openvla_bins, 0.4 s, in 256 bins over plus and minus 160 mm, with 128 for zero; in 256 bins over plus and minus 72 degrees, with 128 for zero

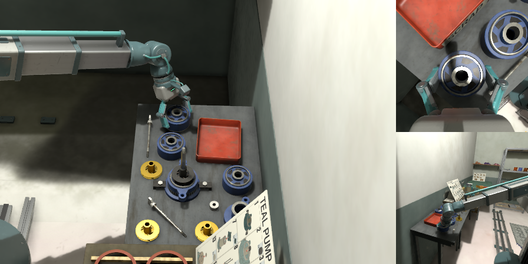R -66 -43 1757, 26 84 47, -71 50 -50, 86. Base. Camera 1252, 4 -68 -73

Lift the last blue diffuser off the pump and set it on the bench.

128 132 133 128 128 128 204 128 128 128
